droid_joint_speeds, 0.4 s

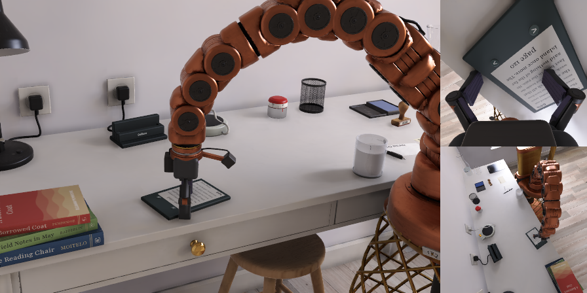R joints 21 16 1 19 -5 19 6, 588 -235 3, -2 -5 -100, -43 -90 5, 96. Torso joints 480. Camera 1045 821 636, -42 -82 -39, -90 44 3

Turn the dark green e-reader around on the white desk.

[0.03, -0.06, -0.11, 0.09, 0.17, -0.06, 0.73, 0.00, 0.000]
